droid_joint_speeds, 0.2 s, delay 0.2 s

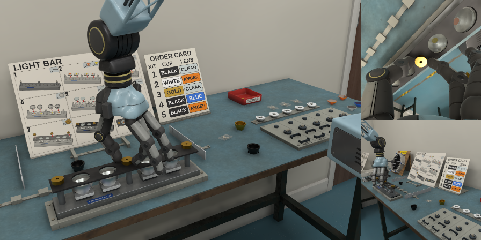R joints -80 47 -36 99 36 46 155, 460 560 908, 0 0 -100, -62 -78 0, 26, tips 0 -26 176, 30 97 174, 0 24 178, -30 97 175. Torso joints 523. Base. Camera -289 663 1308, 88 -28 -39, -32 -95 -4

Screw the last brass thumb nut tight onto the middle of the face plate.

[0.29, -0.11, 0.43, 0.00, -0.46, -0.12, -1.49, 0.76, 0.000, 0.000, 0.000, 0.000, 0.026, -0.022, 0.000, 0.000, 0.000, 0.000, 0.026, -0.018, 0.000, 0.000, 0.000, 0.00]
